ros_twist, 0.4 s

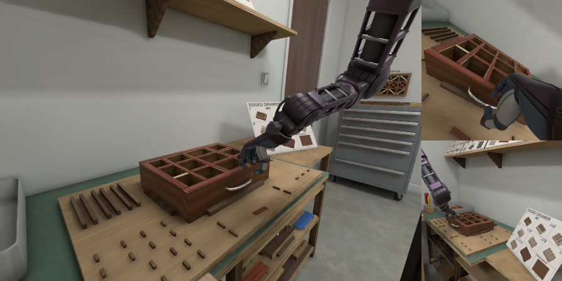R 252 -331 110, 17 7 -98, 40 -92 0, 13, tips 14 21 91, 15 57 92, 5 37 62, -8 33 56, -18 33 50. Base. Camera 473 115 322, -23 -94 -25, -97 24 0

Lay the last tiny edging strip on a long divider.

twist: {linear: {x: -0.018, y: 0.091, z: -0.142}, angular: {x: -0.01, y: 0.00, z: -0.07}}
gripper: {position: 0.013}
thumb: {thumb_x: 0.000, thumb_y: 0.000, thumb_z: 0.000}
index: {index_x: 0.000, index_y: 0.000, index_z: 0.000}
middle: {middle_x: 0.000, middle_y: 0.000, middle_z: 0.000}
ring: {ring_x: 0.000, ring_y: 0.000, ring_z: 0.000}
little: {little_x: 0.000, little_y: 0.000, little_z: 0.000}
cmd_vel: {linear: {x: 0.000, y: 0.000}, angular: {z: 0.000}}
